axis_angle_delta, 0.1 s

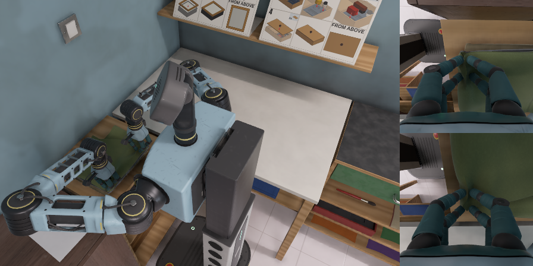R 372 -114 61, 0 0 -100, 100 0 0, 4, tips 18 -7 132, 19 13 132, -19 12 132, -19 -10 132. L 373 97 59, 0 0 -100, 100 1 0, 4, tips 19 8 132, 19 -12 132, -19 -13 132, -19 13 131. Base. Camera -263 458 1072, 33 -57 -75, -87 -49 -2

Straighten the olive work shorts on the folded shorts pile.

right position: -0.1 0.0 -0.1; gripper: 0.0; thumb: 0.0 0.5 -0.1; index: 0.0 -0.7 -0.1; middle: 0.0 -0.7 -0.1; ring: 0.0 0.7 -0.1
left position: 0.0 0.0 -0.4; gripper: 0.0; thumb: 0.0 -0.6 -0.1; index: 0.0 0.6 -0.1; middle: 0.0 0.6 -0.1; ring: 0.0 -0.5 -0.1
base: 0.0 0.0 0.0
